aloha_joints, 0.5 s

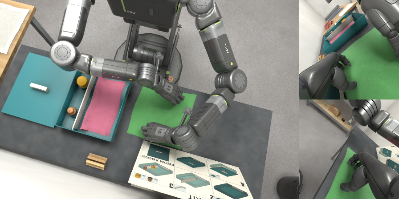R joints 92 0 -95 96 75 -49 13, 356 206 15, 1 1 -100, 4 100 1, 68, tips 15 2 124, 21 84 126, 4 87 125, -13 77 122, -27 78 109. L joints 68 41 -50 81 97 -85 -62, 534 191 15, 1 -1 -100, 5 100 -1, 59, tips 14 -10 124, 21 -77 125, 4 -91 125, -13 -76 121, -28 -77 109. Torso joints 184. Base. Camera 649 187 982, -25 -6 -97, -26 96 0
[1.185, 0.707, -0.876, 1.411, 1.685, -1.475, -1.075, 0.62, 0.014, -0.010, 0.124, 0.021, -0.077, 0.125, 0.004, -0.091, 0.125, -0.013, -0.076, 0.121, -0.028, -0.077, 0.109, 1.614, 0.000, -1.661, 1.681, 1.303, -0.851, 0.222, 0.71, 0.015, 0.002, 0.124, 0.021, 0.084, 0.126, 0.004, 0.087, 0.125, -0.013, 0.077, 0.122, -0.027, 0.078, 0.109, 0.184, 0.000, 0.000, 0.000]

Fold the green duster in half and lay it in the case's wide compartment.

[1.184, 0.707, -0.882, 1.409, 1.679, -1.478, -1.073, 0.00, 0.019, -0.055, 0.111, 0.021, -0.052, 0.119, 0.004, -0.075, 0.124, -0.013, -0.075, 0.122, -0.027, -0.077, 0.109, 1.610, -0.002, -1.667, 1.677, 1.301, -0.854, 0.220, 0.01, 0.018, 0.052, 0.113, 0.020, 0.059, 0.121, 0.004, 0.071, 0.123, -0.012, 0.077, 0.122, -0.028, 0.079, 0.109, 0.183, 0.000, 0.000, -0.001]
